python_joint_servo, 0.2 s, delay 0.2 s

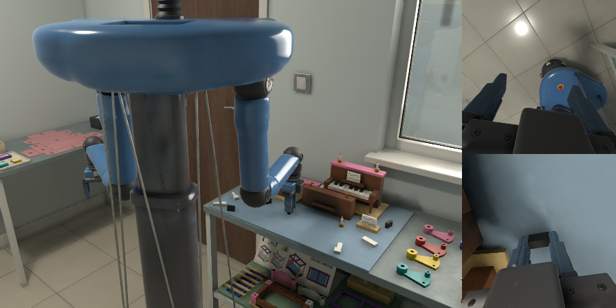R joints 20 -2 101 0 -100 93, 403 -336 768, 0 0 -100, -91 41 0, 31. L joints 44 -5 112 0 -107 -27, 310 440 809, 0 0 -100, 30 -95 0, 94. Torso joints 675. Base. Camera -1043 -350 1563, 92 16 -37, 17 -99 -1
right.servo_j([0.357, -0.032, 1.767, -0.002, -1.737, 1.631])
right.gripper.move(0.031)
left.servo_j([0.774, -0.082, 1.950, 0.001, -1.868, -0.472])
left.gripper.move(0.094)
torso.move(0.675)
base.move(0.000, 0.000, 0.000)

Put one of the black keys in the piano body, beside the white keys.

right.servo_j([0.322, 0.046, 1.880, 0.005, -1.895, 1.681])
right.gripper.move(0.024)
left.servo_j([0.773, -0.082, 1.949, 0.000, -1.868, -0.471])
